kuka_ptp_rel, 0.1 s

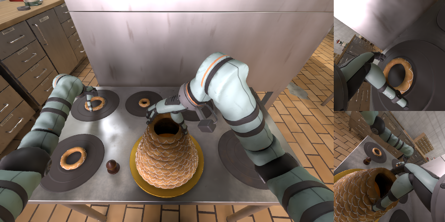R joints 64 20 -21 116 106 -128 48, 456 3 191, 1 3 -100, 34 94 3, 81, tips 13 -15 101, 18 91 103, 3 92 105. L joints 63 31 -1 48 41 -73 30, 740 363 23, 3 1 -100, -98 -18 -3, 81, tips 13 26 94, 18 -104 95, 3 -105 96. Torso joints 163. Base. Head 0 33. Camera 205 1 516, 69 0 -72, 0 -100 0

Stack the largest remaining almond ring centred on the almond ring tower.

R: GRIP(80.4)
R: SET_thumb({thumb_x 0.5, thumb_y -5.3, thumb_z -1.4})
R: SET_index({index_x -0.4, index_y 5.9, index_z -2.0})
R: SET_middle({middle_x 0.4, middle_y 4.0, middle_z -0.5})
L: PTP_REL {A1 0.00, A2 -0.17, A3 -0.17, A4 -0.57, A5 -0.29, A6 0.77, A7 -0.23}
L: SET_thumb({thumb_x 0.0, thumb_y -5.6, thumb_z 3.6})
L: SET_index({index_x 0.0, index_y 5.5, index_z 4.0})
L: SET_middle({middle_x 0.0, middle_y 6.0, middle_z 4.0})
